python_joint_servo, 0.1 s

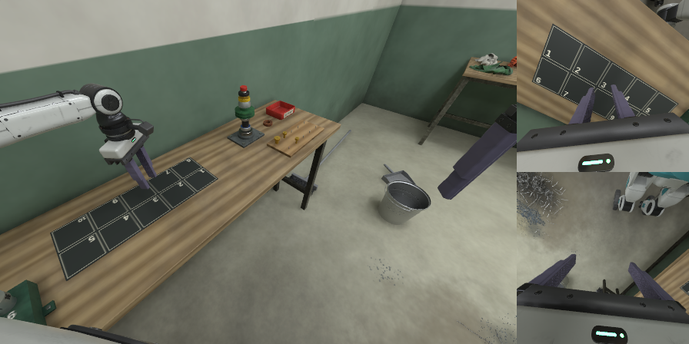R joints 132 59 -108 106 -65 102 -134, 398 -299 326, 0 0 -100, 0 100 0, 128. L joints 89 65 -95 81 91 -84 115, 489 448 108, 0 -1 -100, -99 -15 0, 40. Torso joints 376. Base. Camera 149 18 549, 70 15 -70, 21 -98 0
right.servo_j([2.300, 1.037, -1.880, 1.853, -1.133, 1.782, -2.334])
right.gripper.move(0.128)
left.servo_j([1.559, 1.135, -1.664, 1.420, 1.587, -1.470, 2.008])
left.gripper.move(0.040)
torso.move(0.376)
base.move(0.000, 0.000, 0.000)

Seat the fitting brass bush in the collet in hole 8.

right.servo_j([2.301, 1.041, -1.879, 1.857, -1.133, 1.784, -2.334])
left.servo_j([1.560, 1.135, -1.664, 1.424, 1.585, -1.471, 2.012])
base.move(0.051, -0.003, -0.114)
